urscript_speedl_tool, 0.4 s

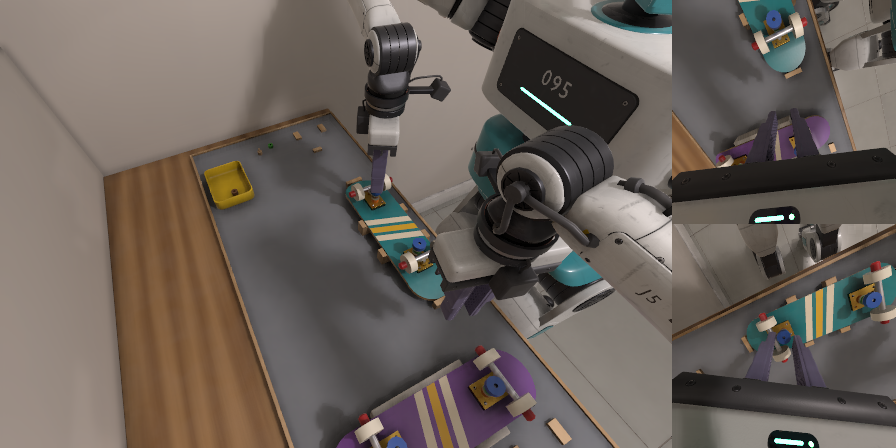R 73 480 482, 0 100 0, -11 0 -99, 29. L 165 445 193, 0 100 1, 98 0 19, 23. Base. Camera 588, -2 79 61, 100 2 0

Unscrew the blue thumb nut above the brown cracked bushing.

speedl(in_tool([0.000, 0.001, 0.040, 0.00, 0.00, 0.02]), a=5) # right
rq_move(255) # right
speedl(in_tool([0.000, 0.000, 0.000, 0.00, 0.00, 0.00]), a=5) # left
rq_move(208) # left
set_base([0.000, 0.000, 0.000])
